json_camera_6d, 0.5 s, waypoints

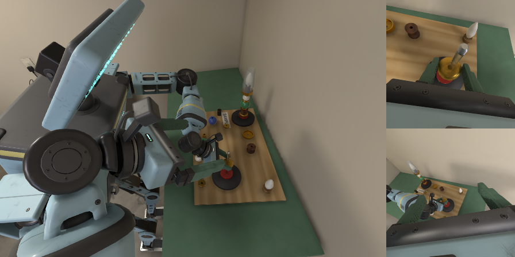R 8 28 348, 76 -5 64, 54 59 -60, 110. L 149 145 795, 78 44 45, -4 74 -67, 49. Base. Camera 1598, -8 -67 -74
{"right": {"position": [0.008, 0.028, 0.348], "rotation": [0.353, -0.802, -0.481, 0.540, 0.595, -0.596], "gripper": 0.110}, "left": {"position": [0.149, 0.145, 0.795], "rotation": [0.629, -0.504, -0.592, -0.038, 0.741, -0.670], "gripper": 0.049}, "base": [0.000, 0.000, 0.000]}

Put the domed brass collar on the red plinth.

{"right": {"position": [0.008, 0.027, 0.348], "rotation": [0.354, -0.803, -0.480, 0.541, 0.594, -0.595], "gripper": 0.110}, "left": {"position": [0.155, 0.193, 0.848], "rotation": [0.629, -0.502, -0.594, -0.042, 0.741, -0.671], "gripper": 0.044}, "base": [0.000, 0.000, 0.000]}
